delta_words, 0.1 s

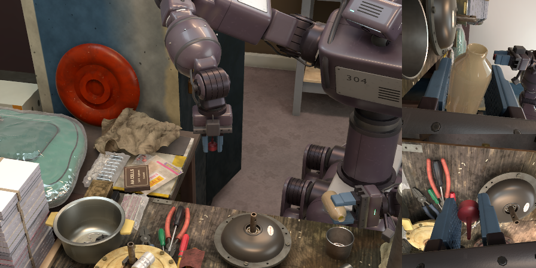R 16 849 1196, 0 100 0, 100 0 3, 24. L 321 970 1082, -99 0 -12, -2 -99 11, 41. Camera 1072, -1 56 83, 100 1 0

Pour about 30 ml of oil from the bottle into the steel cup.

R right 0 close 3 L down 1 near 1 tipaway 6 tipleft 1 close 2
